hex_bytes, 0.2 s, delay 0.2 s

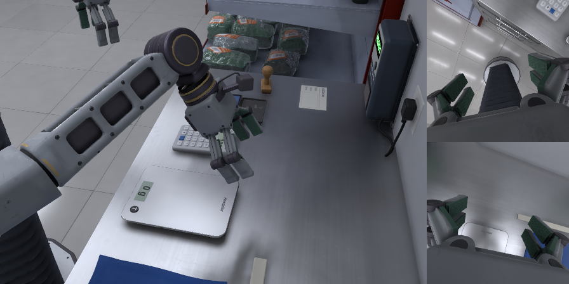R 59 500 593, 54 83 -12, -22 0 -98, 112. L -285 439 990, 0 100 0, 54 0 -84, 112. Camera 1574, 0 62 79, 100 1 0

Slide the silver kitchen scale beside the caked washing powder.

done
